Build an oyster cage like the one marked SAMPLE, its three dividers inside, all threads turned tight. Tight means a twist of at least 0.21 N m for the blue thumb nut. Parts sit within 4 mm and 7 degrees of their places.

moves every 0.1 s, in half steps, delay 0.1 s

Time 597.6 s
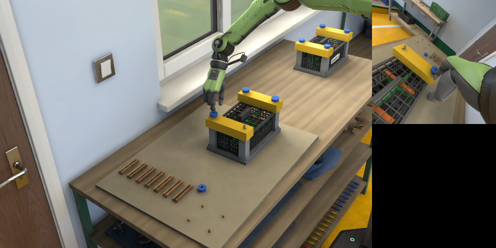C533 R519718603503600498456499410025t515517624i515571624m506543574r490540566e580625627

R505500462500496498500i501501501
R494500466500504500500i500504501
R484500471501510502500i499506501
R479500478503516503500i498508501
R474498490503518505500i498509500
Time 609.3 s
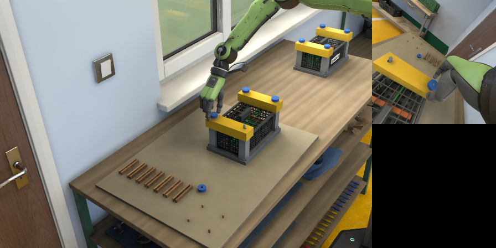C533 R513719592500600500439500421028t515517624i515577626m506544574r490540566e578622623

Rt500504500i500494500
hold
Rt500504500i500493500
Rt500504500i500493499
Rt500504500i500493499
Rt500504500i500494500
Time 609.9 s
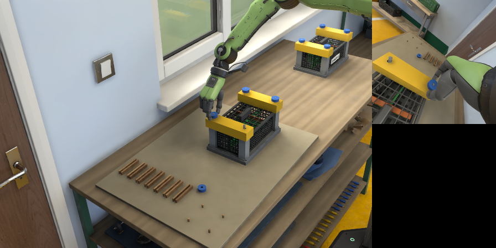C533 R513719592500600500439500421018t515522624i515568625m506544574r490540566e578622623

Rt500504500i500501500
Rt500504500i500501500
Rt500501499i500496499
Rt500505499i501491499m500500498r500500499
Rt500509498i501488497m500500497r500500497
Rt501511498i502487497m500500497
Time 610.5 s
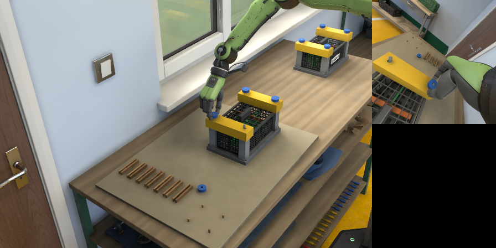C533 R513719592500600500439500421014t515526624i515565626m506544573r490540565e578622623

Rt501512497m500500497r500500497
Rm500500497r500500497
Rm500500497
Ri501487496m500500497r500500497
hold
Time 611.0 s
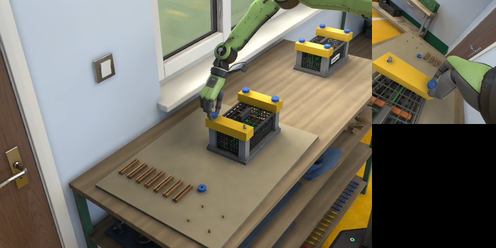C533 R513719591500600500439500421013t515527624i515565626m506544568r490541560e578622623

Rm500500497r500501497
hold
Ri502488497m500500497r500501498
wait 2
Rm500501499r500501499
hold
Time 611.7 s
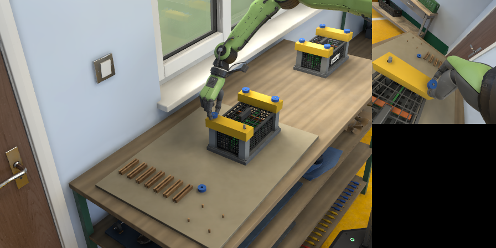C533 R513719592500600500439500421013t515527624i515565626m506545563r490543556e578622623

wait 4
R501500502
hold
hold
Ri502489497m500500501
Rt500500499i500500499m500500502r500500502
Rt500495500i500505500m500500503r500499502
Rt496496500i504504500r500499503
Rt489499500i510500500m500500502
Rt484505500i514495500m500500502r500500502
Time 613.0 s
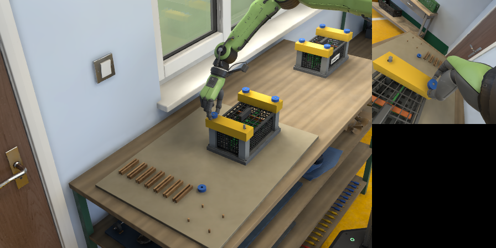C533 R513719592500600500439500421019t513523624i518569626m506545566r490542558e578622624

Rt486508500i513493500
Rt494509500i506492500m500500502r500500501
Rt503510500i498490499r500500501
Rt509512499i493487497
Rt511508500
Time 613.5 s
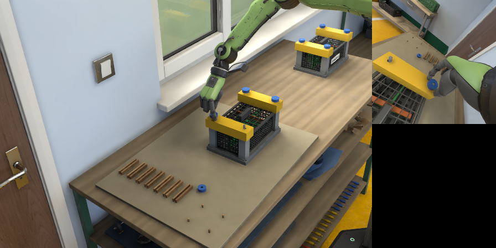C533 R513719592500600500439500421003t500534624i531559626m506545569r490542560e578622623

Ri494491497r500500501
Rt511506499m500500501
Rt511507498i493492496
Rt512507497i492491496
Rt513508497
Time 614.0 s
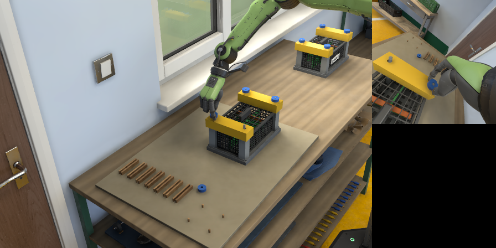C533 R513719592500600500439500421007t504531624i526561626m506545570r490542561e578622623

Rt512510497i493490496
Rt511511497i494489496
Rt510513496
Rt505499500i497500500
Rt503497500i499502500
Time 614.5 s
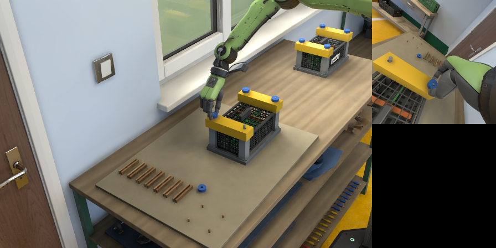C533 R513719592500600500439500421012t515528624i515565626m506545570r490542561e578622623

Rt502495500i499504500
Rt499496500i501503500
Rt492498500i507501500
Rt485503500i514497500
Rt483508500i515493500
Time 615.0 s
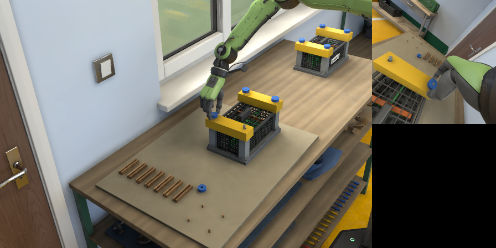C533 R513719592500600500439500421019t511523624i519569626m506545570r490542561e578622623

Rt489509500i510492500
Rt499510499i501491499
Rt508512499i495488497
Rt510512498i493487496
Rt510507500i494490497
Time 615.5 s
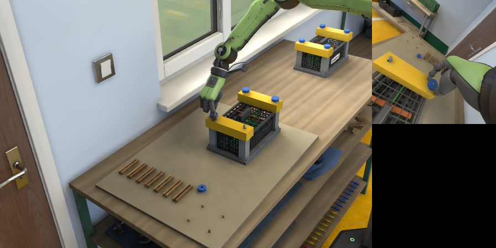C533 R513719592500600500439500421003t501534624i531559626m506545570r490542561e578622623

Rt510506499i493491497
Rt511506499
Rt512507498i493491496
R500500500t513508497i493491496
Rt513509497i492490496
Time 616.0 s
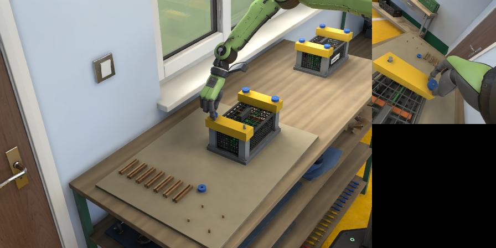C533 R513719592500600500439500421008t504531624i526562626m506545570r490542561e578622623

Rt513511497i493489496
Rt512512496i495488496
hold
Rt504499500i498501500
Rt502496500i499504500
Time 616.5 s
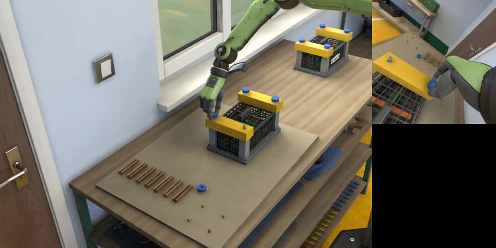C533 R513719592500600500439500421013t516527624i515565626m506545570r490542561e578622623

Rt500496500i499504500
Rt495497500i505502500
Rt487501500i511499500
Rt483506500i515495500
Rt486508500i513493500
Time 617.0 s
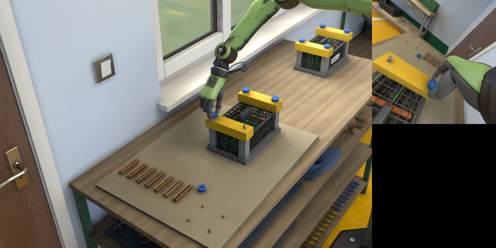C533 R513719592500600500439500421018t507524624i523568626m506545570r490542561e578622623

Rt495509499i505491499
Rt504511499i497489498
Rt510513499i493487497
Rt511508500
Ri494491497
